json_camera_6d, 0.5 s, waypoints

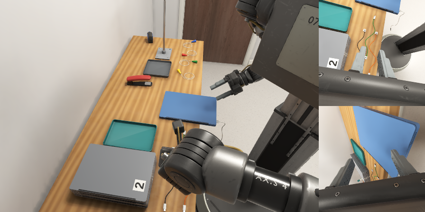R 281 -66 1042, -85 44 28, 50 55 67, 79. L 68 143 621, 11 8 99, 99 12 -12, 26. Camera 794, 0 -70 -72
{"right": {"position": [0.281, -0.066, 1.042], "rotation": [-0.144, -0.708, 0.691, 0.501, 0.550, 0.669], "gripper": 0.079}, "left": {"position": [0.068, 0.143, 0.621], "rotation": [0.128, -0.990, 0.067, 0.986, 0.119, -0.119], "gripper": 0.026}}

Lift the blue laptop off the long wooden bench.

{"right": {"position": [0.337, -0.037, 1.086], "rotation": [-0.150, -0.708, 0.690, 0.218, 0.657, 0.722], "gripper": 0.080}, "left": {"position": [0.067, 0.143, 0.621], "rotation": [0.125, -0.990, 0.065, 0.986, 0.116, -0.119], "gripper": 0.026}}
